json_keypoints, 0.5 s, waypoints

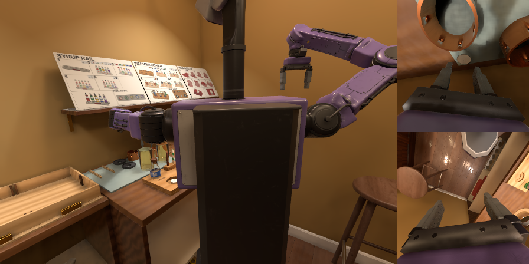R 379 -313 424, 0 0 -100, 0 100 0, 94. L 670 524 69, 38 19 -91, -45 90 0, 49. Base. Camera -479 62 428, 97 8 -23, 7 -100 -4
{"right": {"points": [378.6, -313.2, 544.4, 378.7, -370.0, 424.3, 378.6, -256.0, 424.5]}, "left": {"points": [624.9, 500.9, 177.9, 655.0, 554.9, 69.3, 686.0, 492.7, 69.2]}, "base": [0.0, 0.0, 0.000]}

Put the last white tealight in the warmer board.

{"left": {"points": [633.1, 505.6, 142.7, 663.3, 559.6, 34.2, 694.2, 497.5, 34.1]}, "base": [-0.1, 0.0, 0.000]}
